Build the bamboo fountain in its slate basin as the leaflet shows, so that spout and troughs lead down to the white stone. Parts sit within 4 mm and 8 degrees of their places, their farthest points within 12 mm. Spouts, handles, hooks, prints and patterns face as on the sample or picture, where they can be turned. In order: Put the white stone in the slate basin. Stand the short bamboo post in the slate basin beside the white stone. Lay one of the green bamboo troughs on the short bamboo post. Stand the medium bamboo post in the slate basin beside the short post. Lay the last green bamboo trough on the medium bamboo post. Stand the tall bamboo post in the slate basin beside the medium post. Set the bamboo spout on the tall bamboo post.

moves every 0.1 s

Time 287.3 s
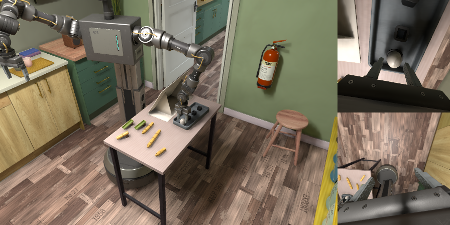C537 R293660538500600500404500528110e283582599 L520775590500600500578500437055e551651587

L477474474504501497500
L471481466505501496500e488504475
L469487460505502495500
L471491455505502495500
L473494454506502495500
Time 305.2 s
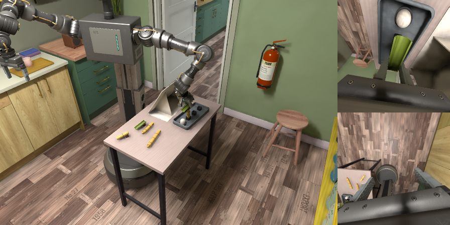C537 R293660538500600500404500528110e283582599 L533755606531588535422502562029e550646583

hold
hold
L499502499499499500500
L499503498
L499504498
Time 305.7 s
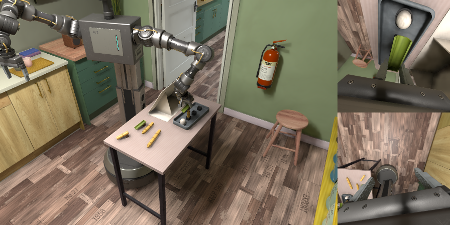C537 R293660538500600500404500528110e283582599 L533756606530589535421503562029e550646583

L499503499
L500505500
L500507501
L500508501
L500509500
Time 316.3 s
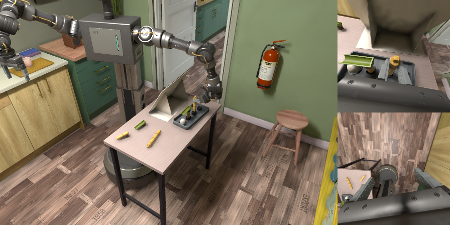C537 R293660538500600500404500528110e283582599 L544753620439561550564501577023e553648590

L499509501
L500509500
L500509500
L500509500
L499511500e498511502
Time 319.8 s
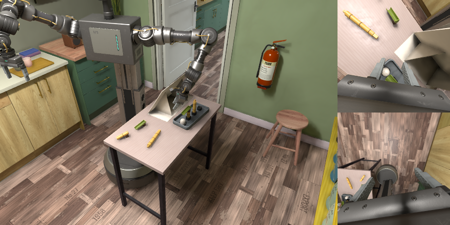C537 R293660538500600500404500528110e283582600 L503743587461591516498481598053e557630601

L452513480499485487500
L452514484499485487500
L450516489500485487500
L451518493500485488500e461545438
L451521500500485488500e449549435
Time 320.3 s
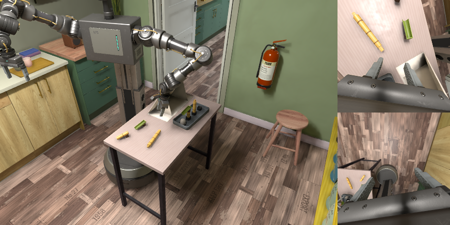C537 R293660538500600500404500528110e283582600 L478751580478597508469485594058e546650576

L454522506500485487500
L455524514500485487500
L457526517500485487500
L462526516500486488500
L467526514499487490500
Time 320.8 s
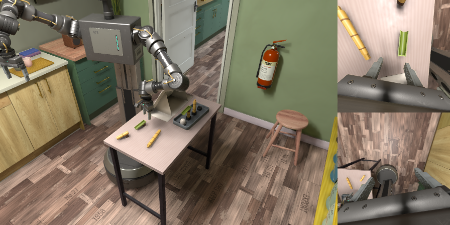C537 R293660538500600500404500528110e283582599 L456764585498600505444495583058e506675548

L477524511499490492500
L488520508500494495500
L496512503
hold
L500501500
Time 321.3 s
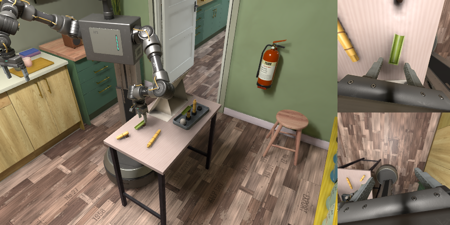C537 R293660538500600500404500528110e283582599 L449772588505600504436500577058e489684546

hold
hold
hold
hold
L500511500500500500494
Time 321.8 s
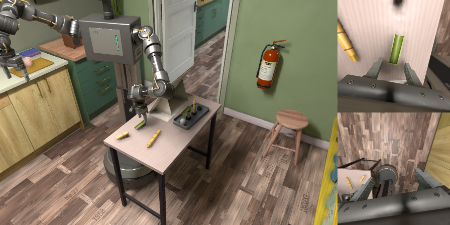C537 R293660538500600500404500528110e283582599 L449772588505600505436500577058e490684546

L500522500500500500486e503508507
L500524500e503509508
L499518500e503508507
L499510500500500500500
L500504501
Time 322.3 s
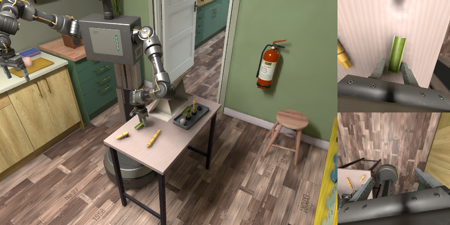C537 R293660538500600500404500528110e283582600 L449781588506600505436500577044e491688549

hold
L501500500500500500460
L500500500500500500460
L500500500500500500460
L500500500500500500470
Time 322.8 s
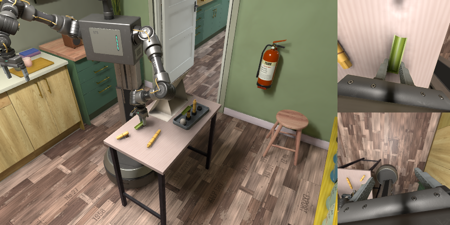C537 R293660538500600500404500528110e283582600 L449781588506600505436500577029e491688549

hold
hold
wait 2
L506489498
L513478495500499500500
L526473491499498501500
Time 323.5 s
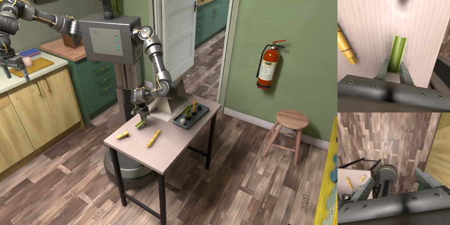C537 R293660538500600500404500528110e283582599 L452775587505600505436500577029e494685548

L537474487499498501500
L546477485499497501500
L549480483499497501500
L551481486498497501500e566459528
L551480489498497502500
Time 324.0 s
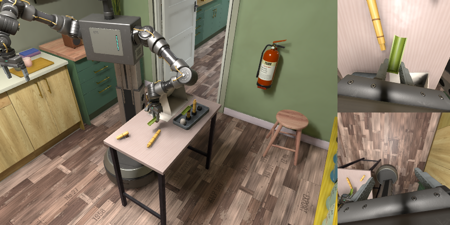C537 R293660538500600500404500528110e283582599 L474765580504600503432500574029e523668556

L550478496498497502500
L549476503498497501500
L547472511498497501500
L544471518498497501500
L541471525499498501500
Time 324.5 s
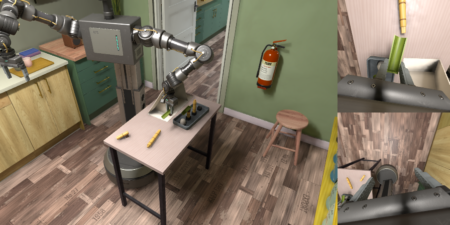C537 R293660538500600500404500528110e283582599 L500751584501600499428501570029e549646581

L538472530499497501500
L538476532498497502500
L539480533498497502500e513454566
L542485534498497501500e507457566
L542490535498497501500
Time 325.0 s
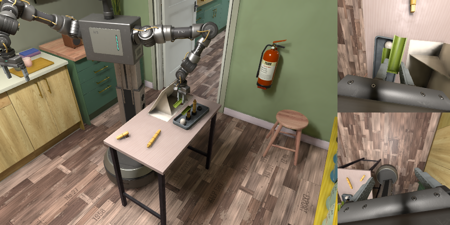C537 R293660538500600500404500528110e283582599 L520741601499600497425501566029e559623614

L544495535498498501500
L544499534499498501500
L541502532499497501500e494484537
L536505529499497501500
L527508522
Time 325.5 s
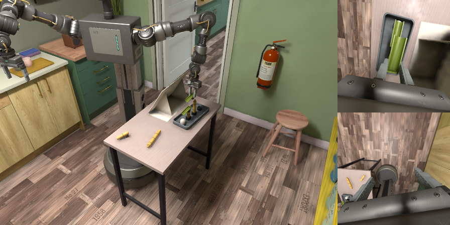C537 R293660538500600500404500528110e283582599 L540741617497600494422501562029e556612635

L519509515499499500500
L509506507
hold
L500500500
hold
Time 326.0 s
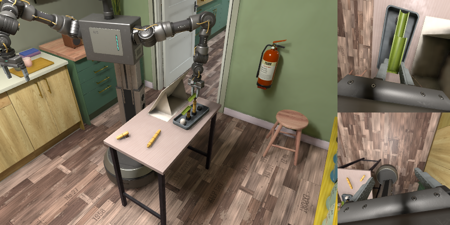C537 R293660538500600500404500528110e283582599 L544744620497600493421502562029e556613637

hold
hold
L500502499500500501500
L501504499
L501506499
L500508500
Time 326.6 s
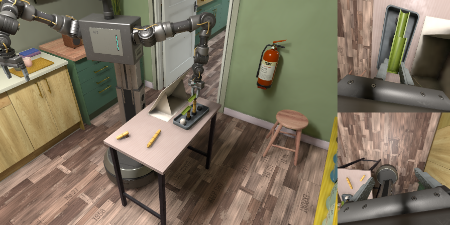C537 R293660538500600500404500528110e283582599 L544745619496600493421501562029e556614637

L500509500500501500500
L500509499
L499508500
L500510499e501511502
L502511499e498516524
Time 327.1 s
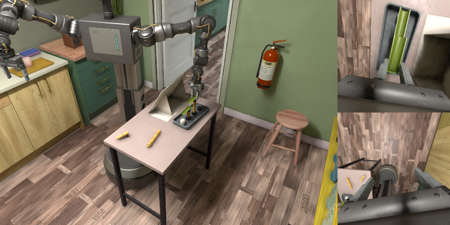C537 R293660538500600500404500528110e283582599 L544748619496600493422501562029e557618636

L501512499e493525545
L500511500e493524539
Le497514516
hold
hold
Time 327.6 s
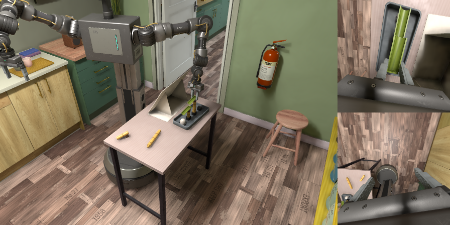C537 R292660539500600500404501528110e283582599 L543750620497600493422502562029e555623649

hold
L501505499
L501501500500500501515
hold
hold
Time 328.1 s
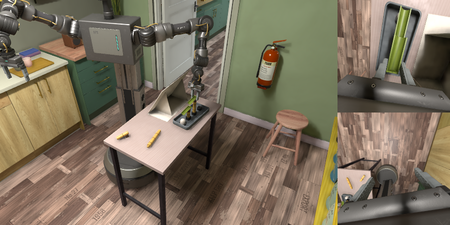C537 R293660538500600500404500528110e283582599 L544750620496600493422501562040e555623649

L499499499
L498496499
L496487496501500500500
L493479491502499500500
L483477480504498498500
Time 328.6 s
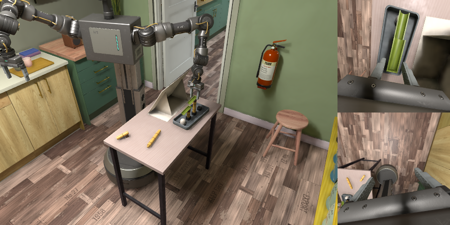C537 R293660538500600500404500528110e283582599 L542745618496600495422500562044e555619647

L474483468506498496500e508499459
L467491459508497495500e511512437
L465499457509497495500e510521423
L462505458510497495500e504532413
L463509460509497494500
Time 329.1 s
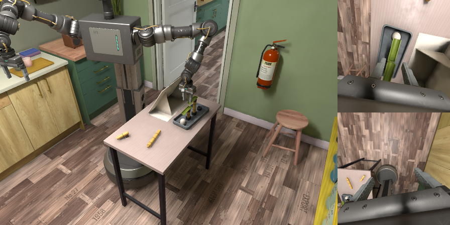C537 R293660538500600500404500528110e283581599 L527741599504600508419498558044e559625616

L461514462509496494500
L461516464509496494500
L461518465509496494500
L461518464509497494508
L461519464509497495500
